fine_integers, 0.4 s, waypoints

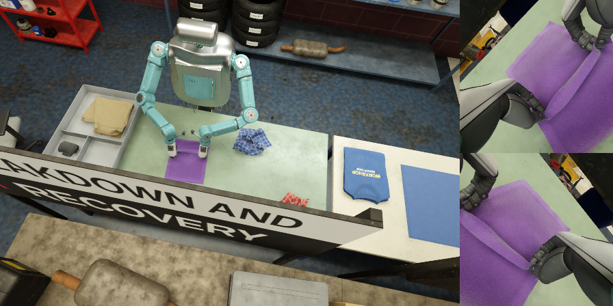R 490 -87 31, -40 -6 -91, 90 13 -41, 0, tips 14 44 121, 20 57 125, 4 56 124. L 463 94 32, -40 0 -91, -91 -1 40, 0, tips 15 -42 123, 22 -56 126, 1 -51 124. Base. Camera 1244 325 1585, -46 -4 -89, -17 98 5
49038,-8657,3129,-18528,-21388,4547,0,1406,4398,12138,2029,5733,12523,399,5552,12414,46309,9445,3244,20042,-19784,-4179,0,1500,-4228,12335,2162,-5551,12600,143,-5106,12403,0,0,0

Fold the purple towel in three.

49794,-8639,2670,-19476,-22462,2718,805,1543,3414,12472,2127,5927,12538,411,5974,12538,47049,9484,2732,21111,-20871,-2386,587,1509,-3577,12432,2068,-5780,12497,320,-5813,12534,-2,9,0
